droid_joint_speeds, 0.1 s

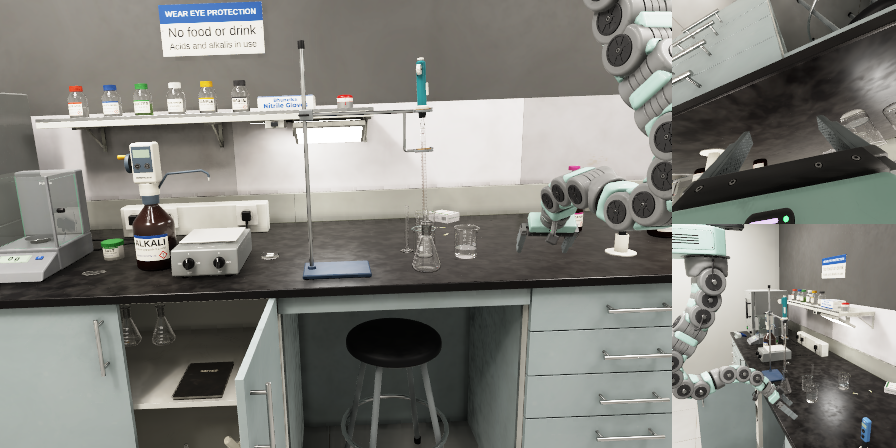R joints -16 -13 -2 35 -20 -21 25, 455 -2 927, 69 -11 -71, 16 99 0, 110. Torso joints 477. Base. Camera -906 554 1319, 98 2 -22, 1 -100 -4

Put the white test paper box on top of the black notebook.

[-0.01, -0.01, -0.01, 0.00, -0.01, 0.00, 0.01, 0.00, 0.000, 0.235, -0.020, -0.02]
